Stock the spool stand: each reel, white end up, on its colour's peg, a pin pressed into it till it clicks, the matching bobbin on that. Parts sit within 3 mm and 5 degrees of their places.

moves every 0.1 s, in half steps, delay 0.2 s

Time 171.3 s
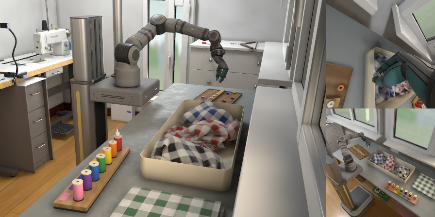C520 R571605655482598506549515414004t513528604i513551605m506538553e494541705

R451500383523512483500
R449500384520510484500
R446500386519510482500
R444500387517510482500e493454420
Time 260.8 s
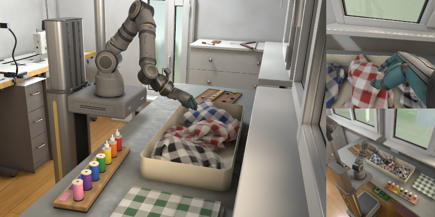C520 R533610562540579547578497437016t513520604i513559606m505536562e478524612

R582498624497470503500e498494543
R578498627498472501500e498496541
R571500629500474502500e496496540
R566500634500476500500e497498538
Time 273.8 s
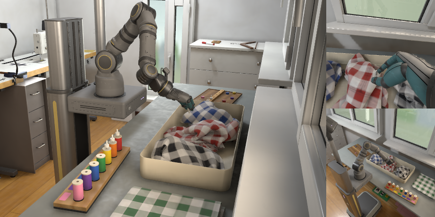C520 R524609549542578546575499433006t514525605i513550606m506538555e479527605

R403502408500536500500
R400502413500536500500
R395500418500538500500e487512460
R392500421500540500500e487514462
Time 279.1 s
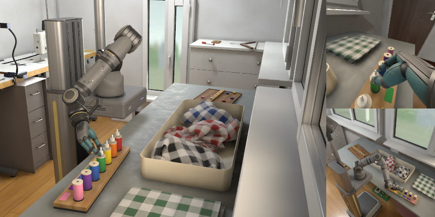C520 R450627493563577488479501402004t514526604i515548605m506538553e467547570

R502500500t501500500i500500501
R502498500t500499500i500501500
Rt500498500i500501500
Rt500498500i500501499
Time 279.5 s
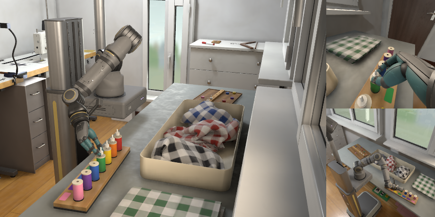C520 R450627493563577488480501402006t515525605i515550606m506538553e467546570

Rt500497500i500502500
Rt499494500i499509500m500499503
Rt499495500i499508500m500500505
R498488501t499498500i499506500m500500505
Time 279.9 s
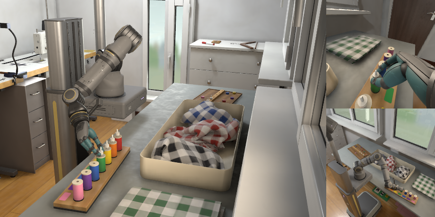C520 R450627493563577488480501402011t514522605i515553606m506537554e467546570

R491470502t499500500i499502500m500500505
R490444508500496498500m500500504
R496420516502492500500m500500504e499456529
R519412532502482500500e506448541
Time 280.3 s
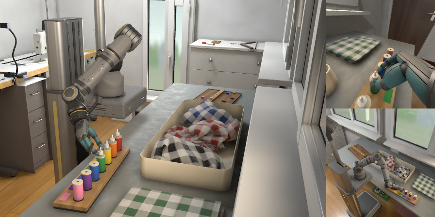C520 R449624493563577488480501402016t513519605i513559606m506537560e467544571

R554422548501470502500
R585444563500458502500
R606466570500452502500
R617482575499450504500
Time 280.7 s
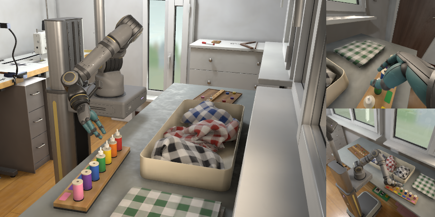C520 R455611500563577497494502400016t513519605i513559606m506537562e468536579

R624492574499450504500
R626498575499450504500e527480550
R626500575500452502500e525486548
R626500575500454502500e525488548
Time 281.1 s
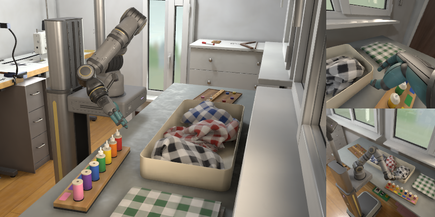C520 R474609513560579514521501402016t513519605i513559606m506537562e472530588

R625498577500454502500e521488547
R623498576500456502500
R622498580500456502500
R619500583500458500500
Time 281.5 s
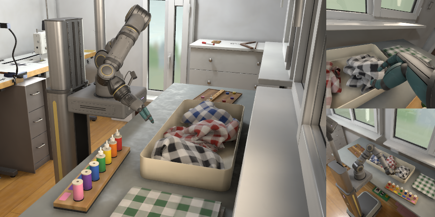C520 R494609526553580528546501411016t513519605i513559606m506537562e476528596

R618498589500458500500
R613500592500460500500e514492545
R610498597500462500500e513492547
R605500600500464500500e511492546
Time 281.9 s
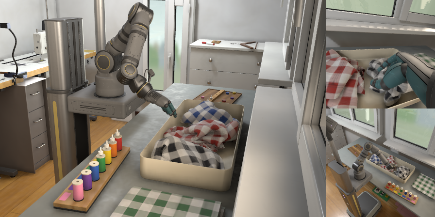C520 R513609540545580540565501424016t513519605i513559606m506537562e478526603

R599498605500466500500e505492547
R594498610500466500500e501492546
R589498613500468500500e499492545
R584498618500470500500e498490543
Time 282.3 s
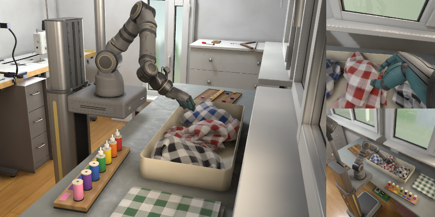C520 R530609558536581547579501439016t513519605i513559606m506537562e479525611

R579498621500472500500e496490542
R574500626500474500500e496490542
R569500629500474498500e494492542
R564500631500474498500e492494539
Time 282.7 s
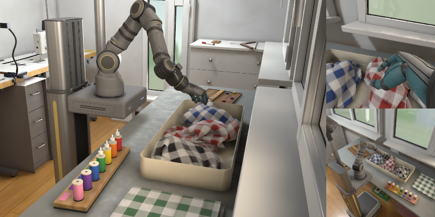C520 R543609578527581552588501453016t513519605i513559606m506537562e478523618

R558498632500474498500e492496539
R551498634500476500500
R546498637500476498500
R542498638502478499500
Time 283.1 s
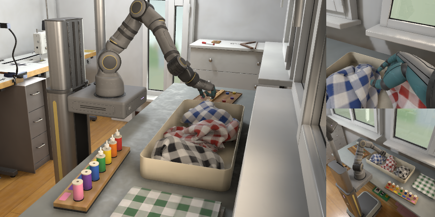C520 R552609600520581556594501466016t513519605i513559606m506537562e477522624

R537500639502478499500
R533500640502478500500
R529498641502478500500
R527498641502478499500e499506539
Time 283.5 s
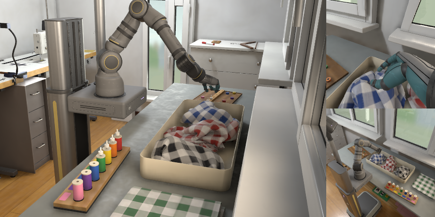C520 R559609623513580558598501478016t513519605i513559606m506537562e476522630

R527498641502480499500e502510542
R527500641502480499500
R528500643502482499500
R526500643502482499500
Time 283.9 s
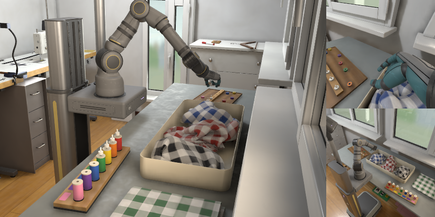C520 R563608646506580560599500490016t513519605i513559606m506537562e476523636

R526500643504484499500
R525506640504486499500
R525518638504486499500e523540549
R523540631504488499500e530552553
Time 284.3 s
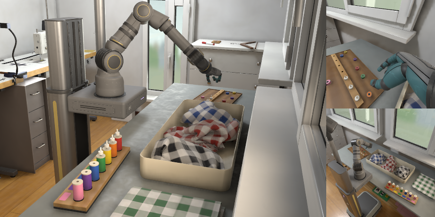C520 R567609670500579562600500500016t513519605i513559606m506537562e478527642

R521562623504488499500
R517584607504490499500
R512604585504490499500
R507608564
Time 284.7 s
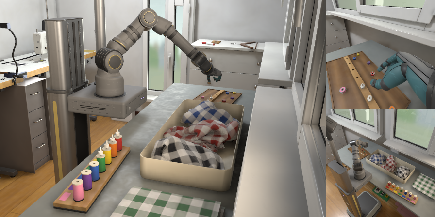C520 R570617691496577563600500507016t513520605i513559606m506537562e483536651

R502600542
R500572523
R500540508
hold
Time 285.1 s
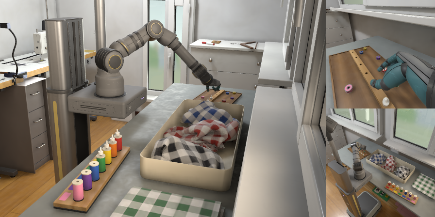C520 R571634700494577564600500510016t513520605i513559606m506537562e489548655

hold
hold
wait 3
R499498498
hold
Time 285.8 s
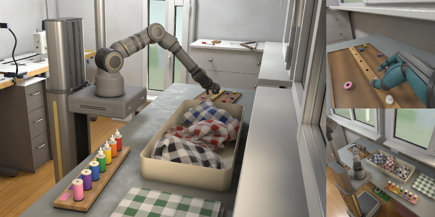C520 R571636700494577564600500510016t513520605i513559606m506537562e490550656

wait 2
R500510498
R500520500
R500530500
R502530500
R500526500
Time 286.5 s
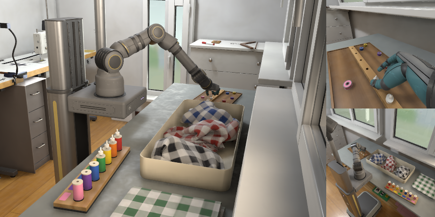C520 R571638701494577564600500510016t513520605i513559606m506537562e490552656

R502520500502500500500
R500514498
hold
hold
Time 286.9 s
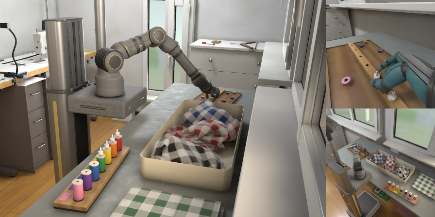C520 R571642701494576564600500510016t513520605i513559606m506537562e491554656

hold
Rt500503500i500496500
Rt500505500i500494500
Rt500505500i500494500
Rt500505500i500494500
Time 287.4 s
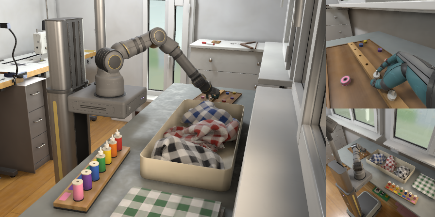C520 R571643701494576564600500510013t513521605i513556606m506537562e492555656

R498500500t499505500i500493500
Rt499505500i500498500
R498502500t499505500
Rt500504498i501491497
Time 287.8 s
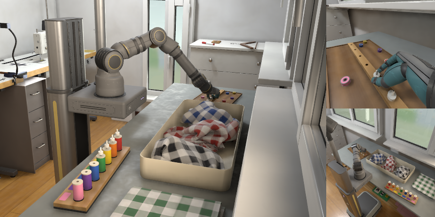C520 R571642701494576565600500510007t513526605i513553607m506537562e492555656

Rt500508497i502487496m500500498
Rt500509497i502486496m500500497
Rt500510497i502485496
Rt500512496i502485495m500500497
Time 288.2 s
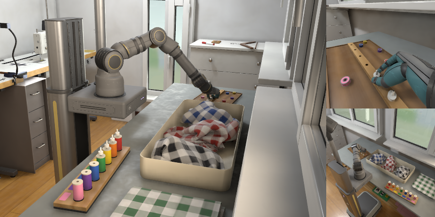C520 R571642701494576565600500509007t514526605i513553606m506537560e492555656

Rt500513496i502484495
hold
Ri503484494m500500497
hold
R496502499500498502500
R496502499m500500498
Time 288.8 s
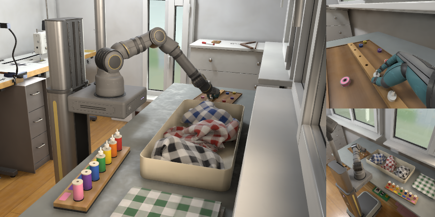C520 R571642701495576565600499509007t514525605i513552606m506537556e492555656

hold
Rm500500498
hold
R498498500
R498494500
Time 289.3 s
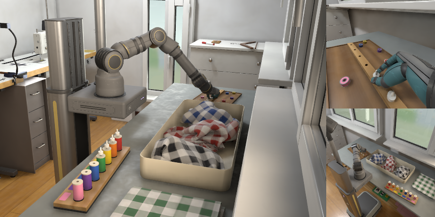C520 R571642701494576564600500510007t514525605i513551606m506537554e492555656

R498488500
R499482498
R499472498t500512496i502488496m500501499
R500470498t501507498i501493498
R500476498t500506498i500494498m499500500
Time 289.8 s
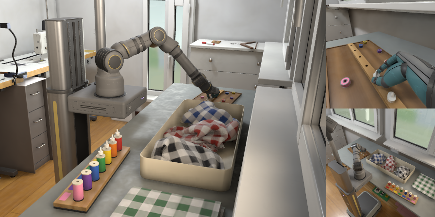C520 R571641701493576564599500510005t513526605i514549605m506537554e491553656

Rm500499501
Rt501506498m500499502
hold
hold
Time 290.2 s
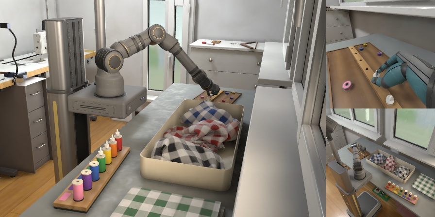C520 R571637701493576564599500510006t513525604i513549605m505537554e491551655

R500490498
R500480498
R499456496e484472500
R498432491500502500500
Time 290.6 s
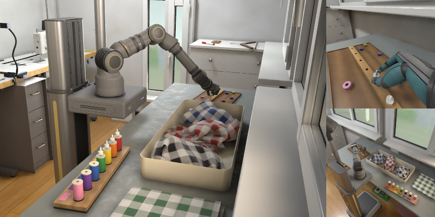C520 R571637701493576564599500510005t514525604i513549605m506537555e490551655

R495406478498504500500
R493392461498506500500
R489394435498508500500
R484406414498508500500
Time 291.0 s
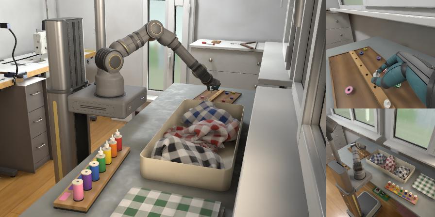C520 R571626699494577564600500509005t514525604i513549605m506537555e486542653

R482428392498510500500t500508498i501493498
R478448381500510502500t500509498i501492498
R476470372500512502500t500510497i501490497m500500499
R475484368498512501500t501511497i502489496e479466462
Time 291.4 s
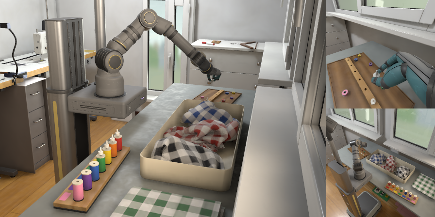C520 R568611685498577563600499504005t514525604i513549605m506537555e479530646

R476494366498514500500t501510498i502490497m500501498
R476498366498514500500t501511497i502489496
R476500366500516500500t500510498i501490497
R476500366500516502500t500506498i500494498
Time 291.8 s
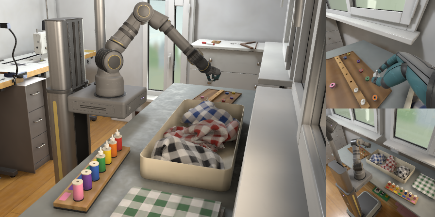C520 R565608664503578563600500496005t514526605i514549606m506538553e476525639

R476498366500516502500i501494498m500499501
R476500366498516501500m500499502
R476498364498518500500e501494471
R476500366498518500500
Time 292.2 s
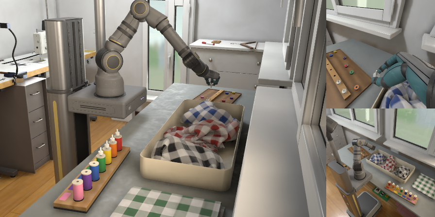C520 R561608642508578562599500487006t514525604i513549606m506538553e475522633

R473500368500518500500
R471500369500520500500
R467500368500520500500
R465500368498520501500
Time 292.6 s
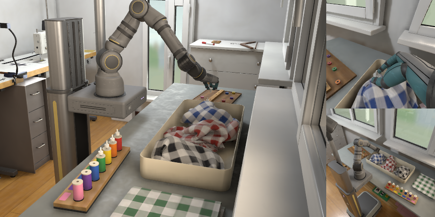C520 R557608621514578560597500477005t514525604i513549605m506537555e476522628

R460500370500520502500
R458500372500522502500e510508467
R453500375500522500500e512510468
R449500376500522500500e513510466
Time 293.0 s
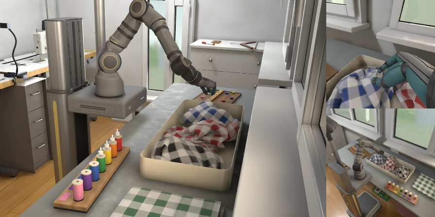C520 R552608599521579558594500466005t514525604i513549605m506537555e477522622

R444500377500522500500e512510462
R439500380500522500500e510512459
R435500381500524500500e508512459
R432500384498524500500e507514456
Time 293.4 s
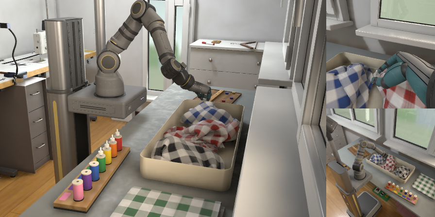C520 R544608579528578555589500455005t514525604i513549605m506537555e479524616

R428500385498526500500e505512456
R425500388500528500500e503514453
R420500391500528500500e501514453
R417500395500530500500
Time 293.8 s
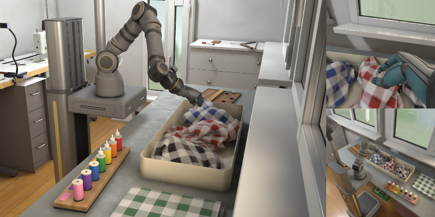C520 R533608560536579550582499443005t514525604i513549605m506537555e480526609

R414500398500530500500
R409502401500532500500
R406502404500532500500
R404502406500534500500e491518452
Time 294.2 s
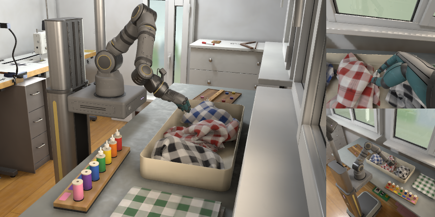C520 R520608542544578544571499430005t514525604i513549605m506537555e480529601

R401500409500536500500e491518454
R400500413500536500500
R398500415500538500500
R395502416500538500500
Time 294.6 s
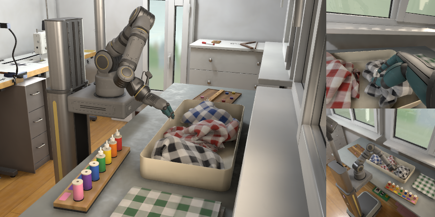C520 R504609526552578535556500417005t514525604i513549605m506537555e478531593

R395502418500540498500
R395500418500540498500
R394500420500540498500e479524453
R395500418500540500500e478528455
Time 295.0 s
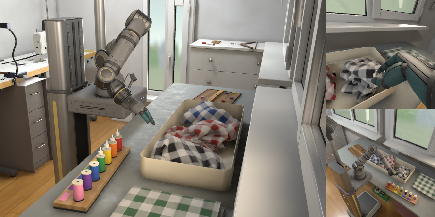C520 R487609512558578523538500407005t514525604i513549605m506537555e474534585

R397502419500542500500e478528457
R397504419498544500500t501506499m500500501e473528458
R396508420498544500500t501507499i501493498e471530458
R398516421498544500500t501508498i501492497
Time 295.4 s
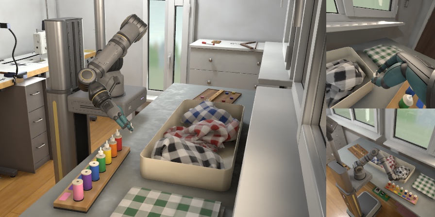C520 R470609498563577510515500401005t514525604i513549605m506537555e470539577

R403534426500544498500t501510498i501491497m500500499
R414550433499544498500t501511497i502489496m500501498
R436564451499532498500t501512497i502488496
R460566469t501513496i502487495
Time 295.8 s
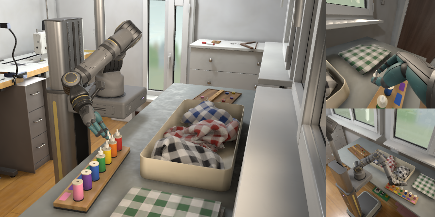C520 R454612485564577494491500400005t514525605i513549605m506537555e465545570

R483550485m500500499
R495528495500502502500t500509497i501491497
Rt500506498i501494498
Rm500499501
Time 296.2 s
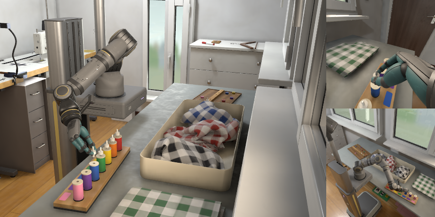C520 R447622479564576487480499402005t514526605i513549605m506538553e462551566

hold
Rm500500502
hold
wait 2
R502500500
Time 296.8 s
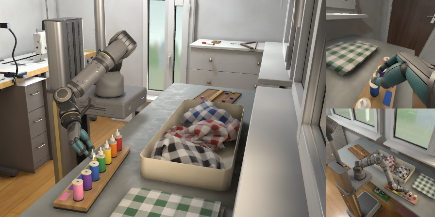C520 R447623479563577486480499402006t514525604i513549605m506538555e463551566

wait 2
R504504501t500510498i501491497
R504508501498500501500t501511497i502490496m500500499
R506512501496500501500m500500498
R504512501
R504510501496500501500t500511497
R502508500i501490497
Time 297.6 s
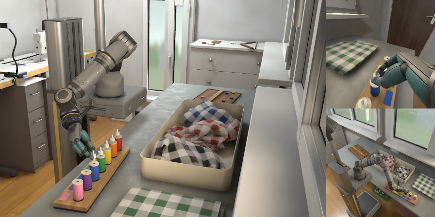C520 R447624479563577485480498402005t514525605i514549605m506538554e463552565

hold
hold
hold
R500502500
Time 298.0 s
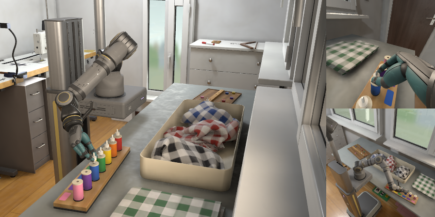C520 R447625479562577484480496402005t514526605i513549605m506538553e463552565

R500504502
R500506502
R501506502
R502508500
R502510500
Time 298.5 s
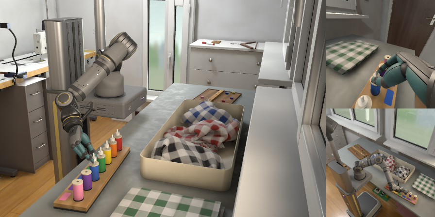C520 R447626480562577484480496402005t514526605i513549605m506538553e463553565

R502510500t500512496i502487495
R502512500t501514495i503485494
Rt500516495i503483493
Rt500518494i503481492
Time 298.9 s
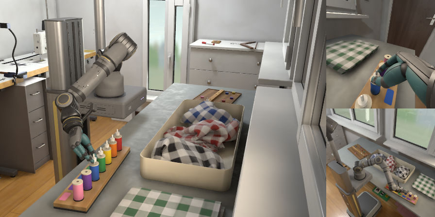C520 R447627479562576484480496402005t514526604i513549605m506538553e463553565

Rt500520493i503479491
Rt500521492i503478490
Rt501521492
hold
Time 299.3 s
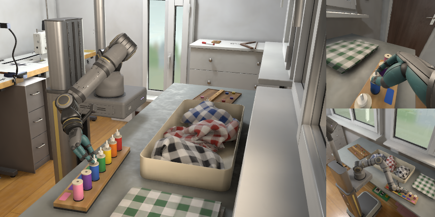C520 R447628480562576484480496402004t514526604i516548606m506538553e463553565

R502502500t501511497i501489496
R502500500t501500500i501500500
R502498500t500499500i500501500
R502498500t500498500i500501500
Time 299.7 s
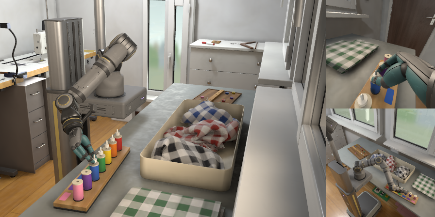C520 R447628480562576484480496402005t514526604i516549606m506538553e463553565

Ri500502500
Rt500498500i500502500
Rt499493500i499509500m500499503
Rt499494500i498508500m500499506
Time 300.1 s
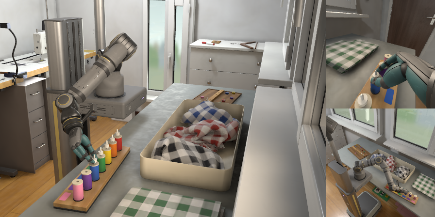C520 R447627480562577484480496402009t515523605i516551606m506538553e463553565

R498488501t499497500m500499506e504500501
R491468504t499500500i498502500m499500505
R491442510500498500500t499501500m499500504
R497416520500492500500
